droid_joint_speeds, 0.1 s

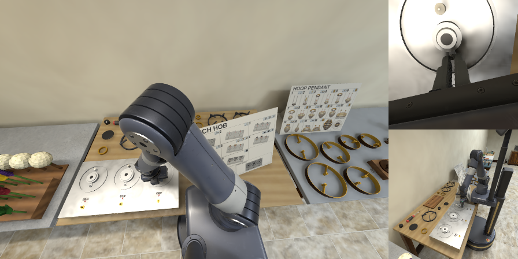R joints -63 41 111 0 29 58, 217 312 79, 0 0 -100, 8 -100 0, 8. Torso joints 582. Base. Camera 13 149 778, 59 -5 -81, -9 -100 0

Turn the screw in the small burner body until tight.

[0.00, 0.02, -0.06, 0.00, 0.06, 2.27, 0.95, 0.000, 0.000, 0.000, 0.00]
